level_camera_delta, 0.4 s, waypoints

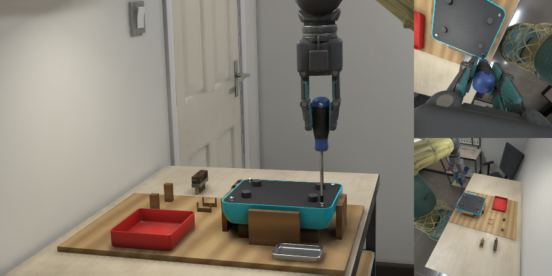R 203 230 1236, 1 100 -1, 98 -1 -22, 31. Base. Camera 1339, -1 20 98, 100 4 0

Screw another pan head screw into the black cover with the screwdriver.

R499504500501608500469 B500500500
